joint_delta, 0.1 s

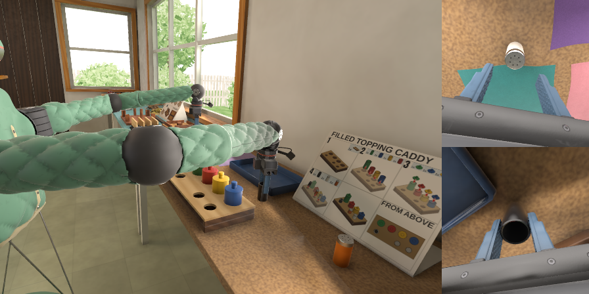R joints 99 13 -102 63 -78 85 -131, 962 31 831, 0 0 -100, 0 -100 0, 37. L joints 99 75 -89 87 92 -100 12, 738 699 909, 0 0 -100, 0 -100 0, 65. Torso joints 456. Base. Camera 676 -787 1235, 14 95 -29, 99 -13 5

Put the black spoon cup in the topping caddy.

R500499500498500501500490 B500500500
